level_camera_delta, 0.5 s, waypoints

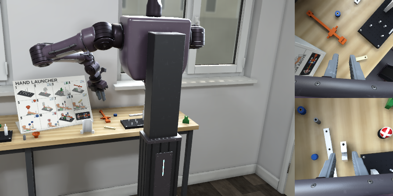R 85 611 1865, 33 94 12, 32 1 -95, 34. L -242 537 1670, 21 93 31, 84 -1 -54, 23. Base. Camera 709, 1 30 95, 100 -5 0

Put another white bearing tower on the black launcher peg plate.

R511542504499499500500 L500500500500500500500 B500500500
